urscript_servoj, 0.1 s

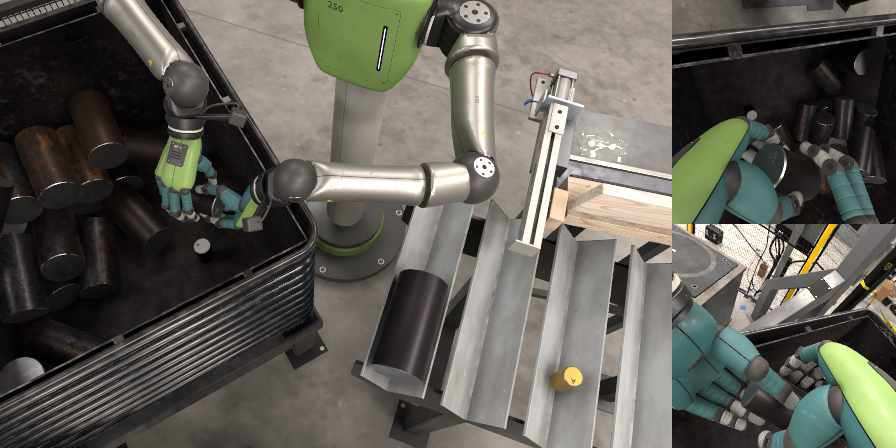R joints 112 42 -101 104 77 -66 69, 589 -125 618, -1 15 -99, 100 1 -1, 65, tips 15 7 124, 21 87 125, 4 88 126, -13 88 122, -28 90 109. L joints 87 21 -78 85 98 -57 141, 590 -120 617, -1 -98 -18, -26 -17 95, 42, tips 15 -23 124, 21 -81 126, 4 -80 126, -12 -71 121, -27 -87 110. Camera 936 250 1492, -41 -12 -90, -38 92 5
servoj([1.9543, 0.7380, -1.7656, 1.8091, 1.3457, -1.1488, 1.1968]) # right
rq_move(81) # right
set_thumb([0.015, 0.007, 0.124]) # right
set_index([0.021, 0.087, 0.125]) # right
set_middle([0.004, 0.088, 0.126]) # right
set_ring([-0.013, 0.088, 0.122]) # right
set_little([-0.028, 0.090, 0.109]) # right
servoj([1.5155, 0.3726, -1.3659, 1.4801, 1.7139, -1.0032, 2.4681]) # left
rq_move(142) # left
set_thumb([0.015, -0.023, 0.124]) # left
set_index([0.021, -0.081, 0.126]) # left
set_middle([0.004, -0.080, 0.126]) # left
set_ring([-0.012, -0.071, 0.121]) # left
set_little([-0.027, -0.087, 0.110]) # left

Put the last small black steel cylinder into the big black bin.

servoj([1.9445, 0.7384, -1.7688, 1.8163, 1.3318, -1.1437, 1.2082]) # right
rq_move(96) # right
set_thumb([0.015, 0.008, 0.124]) # right
set_index([0.021, 0.086, 0.125]) # right
set_middle([0.004, 0.086, 0.126]) # right
set_ring([-0.013, 0.087, 0.122]) # right
set_little([-0.028, 0.088, 0.110]) # right
servoj([1.5180, 0.3748, -1.3637, 1.4832, 1.7156, -1.0037, 2.4697]) # left
rq_move(182) # left
set_thumb([0.017, -0.048, 0.116]) # left
set_index([0.020, -0.058, 0.121]) # left
set_middle([0.005, -0.064, 0.122]) # left
set_little([-0.028, -0.089, 0.109]) # left
